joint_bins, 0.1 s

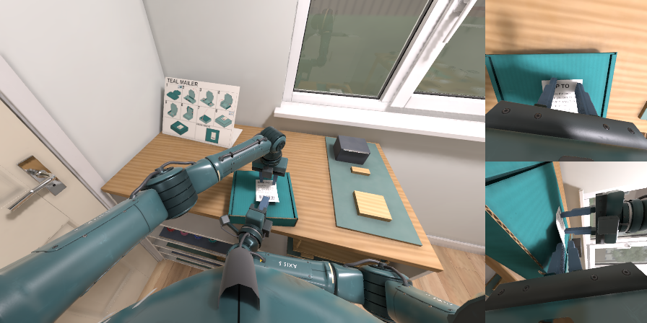R joints 26 14 -80 97 -52 -102 1, 442 -81 927, 90 -41 -16, 17 -1 99, 9. L joints 65 -14 -70 42 51 -81 35, 545 -103 919, 13 -6 -99, -31 -95 1, 36. Torso joints 488. Base. Camera 111 -1 1421, 73 -1 -68, -1 -100 0

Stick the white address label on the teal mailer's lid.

128 128 128 128 128 128 128 35 128 128 128 128 128 128 128 84 128 128 128 128
